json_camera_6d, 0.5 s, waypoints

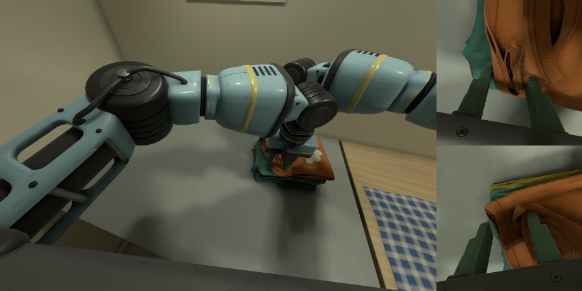R 181 -40 523, -9 67 74, 98 19 -6, 41. L 180 54 445, 1 64 77, 98 14 -12, 40. Base. Head 6 49. Camera 1261, 0 -66 -75
{"right": {"position": [0.181, -0.040, 0.523], "rotation": [0.178, -0.721, 0.670, 0.980, 0.190, -0.056], "gripper": 0.041}, "left": {"position": [0.180, 0.054, 0.445], "rotation": [0.181, -0.759, 0.625, 0.983, 0.136, -0.121], "gripper": 0.040}, "base": [0.000, 0.000, 0.000], "head": [0.100, 0.851]}

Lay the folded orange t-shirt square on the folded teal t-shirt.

{"right": {"position": [0.167, -0.043, 0.525], "rotation": [0.177, -0.722, 0.669, 0.977, 0.211, -0.030], "gripper": 0.049}, "left": {"position": [0.162, 0.051, 0.447], "rotation": [0.183, -0.760, 0.624, 0.983, 0.159, -0.094], "gripper": 0.050}, "base": [0.000, 0.000, 0.000], "head": [0.101, 0.851]}
